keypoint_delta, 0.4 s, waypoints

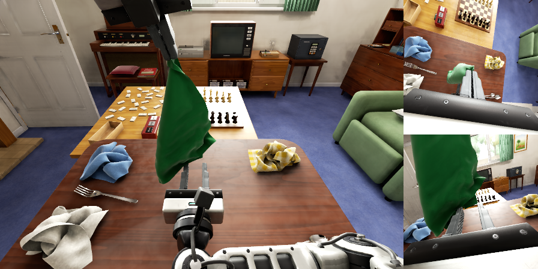R -15 329 298, 0 0 100, 100 0 0, 32. L -55 74 335, 17 85 49, 98 -17 -4, 2. Base. Head 0 37. Camera 1285, 0 60 80, 100 0 0

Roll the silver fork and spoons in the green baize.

R499498527 L500500500504499500496501500 B500500500 E500501
